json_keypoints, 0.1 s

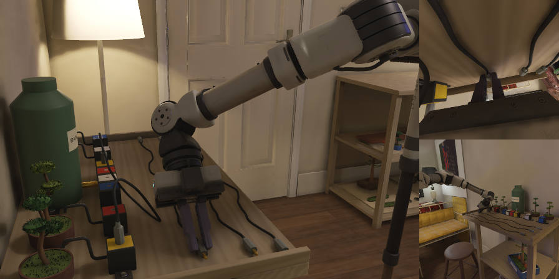R 704 398 16, -26 66 -71, -93 -36 0, 12. Base. Camera 669 924 361, 4 -95 -31, -100 -4 0
{"arm": {"points": [735.1, 318.2, 100.2, 719.5, 403.4, 15.6, 689.4, 391.8, 15.5]}, "base": [0.0, 0.0, 0.000]}

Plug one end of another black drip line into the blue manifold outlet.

{"arm": {"points": [735.6, 318.1, 105.4, 715.0, 400.7, 20.2, 696.2, 393.3, 20.0]}}
